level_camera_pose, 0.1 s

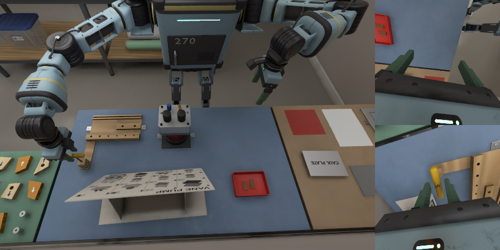R -441 697 285, 0 100 0, -3 0 100, 32. L 283 547 495, -8 100 0, 5 0 100, 104. Base. Camera 1643, 2 85 52, 100 -2 0
R390674321500600500497500600032 L571637374492600500505500600104 B500500500

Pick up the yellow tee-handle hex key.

R389681321499600499497501600032
